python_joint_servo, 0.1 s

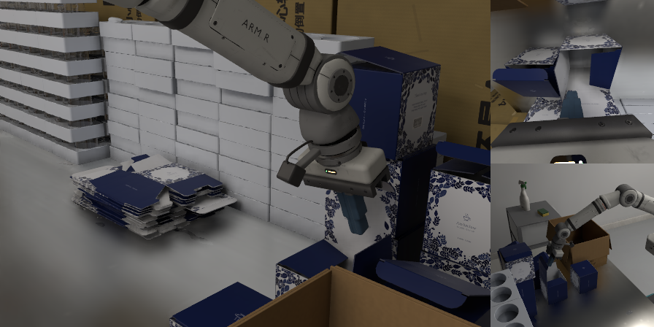R joints 10 57 63 -3 38 -9, 823 -139 211, 35 -9 -93, -1 99 -10, 0. Torso joints 578. Camera 219 -519 530, 67 67 -31, 71 -71 0
arm.servo_j([0.173, 0.997, 1.105, -0.047, 0.670, -0.165])
arm.gripper.move(0.000)
torso.move(0.578)

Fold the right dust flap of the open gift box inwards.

arm.servo_j([0.152, 0.996, 1.110, -0.395, 0.666, 0.059])
